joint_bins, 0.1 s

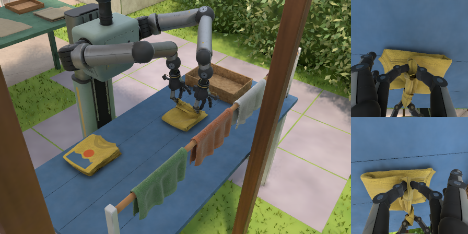R joints 106 -17 -106 96 -65 6 114, 368 191 860, 10 10 -99, -1 100 10, 2, tips 0 -11 145, 23 90 139, 0 8 145, -23 84 142. L joints 111 33 -123 103 -65 15 -112, 514 188 859, -5 -3 -100, 1 -100 3, 2, tips 0 13 144, 23 -78 145, 0 -7 144, -23 -78 145. Torso joints 667. Base. Camera 1269 -1040 1908, -47 64 -61, 79 61 3

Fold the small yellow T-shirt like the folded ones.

126 125 126 123 129 128 126 1 128 128 128 128 128 128 128 128 128 128 128 128 127 130 126 127 129 127 125 0 128 128 128 128 128 128 128 128 128 128 128 128 128 128 128 128
